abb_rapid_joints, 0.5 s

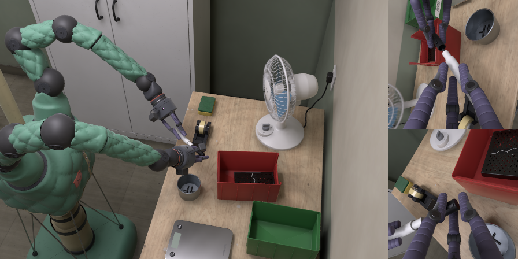R joints -8 38 16 90 84 20 52, 671 59 166, 48 65 -58, 80 -59 0, 21. L joints 8 -31 91 68 66 23 42, 576 125 184, 67 -48 -56, -73 -54 -41, 20. Torso joints 273. Camera 887 -925 1468, -16 64 -75, 98 22 -2
T_ROB_R: MoveAbsJ [-8.5,37.5,15.6,89.7,84.2,19.9,51.6], vmax, fine, tool0;
T_ROB_R: g_MoveTo 20.6;
T_ROB_L: MoveAbsJ [7.6,-30.6,90.8,67.8,66.3,22.5,42.1], vmax, fine, tool0;
T_ROB_L: g_MoveTo 20.0;
Set_torso [273.3];

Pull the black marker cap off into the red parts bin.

T_ROB_R: MoveAbsJ [-8.2,38.1,14.9,89.4,83.1,20.1,52.6], vmax, fine, tool0;
T_ROB_R: g_MoveTo 0.1;
T_ROB_L: MoveAbsJ [8.1,-30.9,89.9,69.3,66.9,22.7,41.1], vmax, fine, tool0;
T_ROB_L: g_MoveTo 0.0;
